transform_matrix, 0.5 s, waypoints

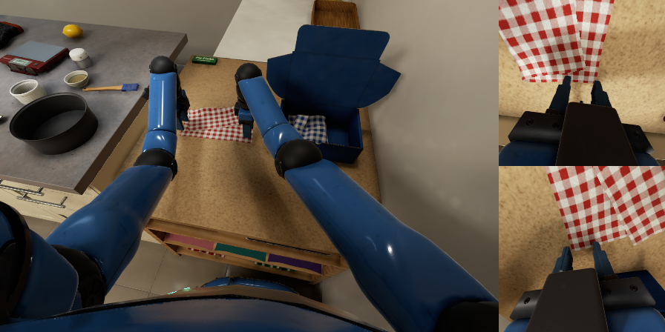R 667 80 45, -1 1 -100, 100 -6 -1, 38. L 678 339 43, 0 0 -100, -100 8 0, 38. Base. Head 7 56. Camera 101 9 655, 55 7 -83, 12 -99 0
right matrix: 0.064 0.998 -0.005 0.667 0.998 -0.064 0.005 0.080 0.005 -0.005 -1.000 0.045; gripper: 0.038
left matrix: -0.085 -0.996 -0.001 0.678 -0.996 0.085 0.002 0.339 -0.002 0.001 -1.000 0.043; gripper: 0.038
base: 0.000 0.000 0.000
head: 0.120 0.979

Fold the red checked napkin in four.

right matrix: -0.004 1.000 -0.001 0.669 1.000 0.004 -0.002 0.079 -0.002 -0.001 -1.000 0.014
left matrix: 0.074 -0.997 0.001 0.673 -0.997 -0.074 -0.006 0.351 0.006 -0.001 -1.000 0.014
